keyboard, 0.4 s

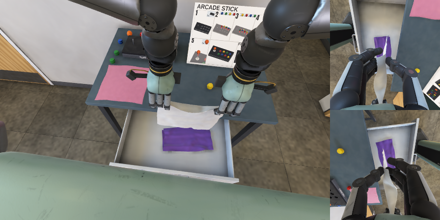R 194 442 270, -1 100 1, -14 1 -99, 0, tips 0 -10 145, 23 14 147, 0 7 145, -23 15 147. L -11 444 295, 0 100 -1, 14 1 99, 0, tips 0 9 145, 23 -14 147, 0 -8 146, -23 -14 146. Base. Head 8 60. Camera 1476, 0 87 50, 100 0 0

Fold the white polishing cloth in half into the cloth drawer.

R> d22 f18 s36 L> d22 f18 s36
